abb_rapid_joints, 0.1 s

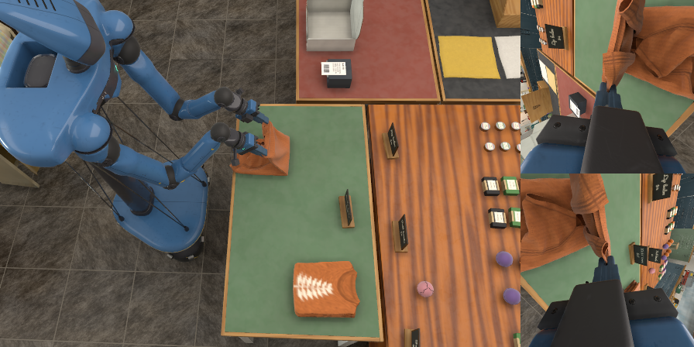R joints -22 18 118 -14 -94 -75, 600 -62 188, 68 2 -73, 73 0 68, 4. L joints -19 17 119 -12 -94 -77, 600 89 188, 69 -2 -73, -73 0 -69, 5. Torso joints 619. Base. Camera 687 -874 1699, -6 43 -90, 100 4 -5
T_ROB_R: MoveAbsJ [-22.0,18.0,117.7,-13.7,-94.2,-74.6], vmax, fine, tool0;
T_ROB_R: g_MoveTo 3.6;
T_ROB_L: MoveAbsJ [-18.6,16.9,119.4,-11.7,-94.2,-76.9], vmax, fine, tool0;
T_ROB_L: g_MoveTo 4.6;
Set_torso [619.2];
Set_base [0.0,0.0,0.0];

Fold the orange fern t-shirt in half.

T_ROB_R: MoveAbsJ [-23.7,13.2,121.7,-14.9,-93.0,-73.2], vmax, fine, tool0;
T_ROB_R: g_MoveTo 0.5;
T_ROB_L: MoveAbsJ [-20.0,12.2,123.3,-12.9,-93.2,-75.9], vmax, fine, tool0;
T_ROB_L: g_MoveTo 6.8;
Set_base [0.1,0.0,0.0];
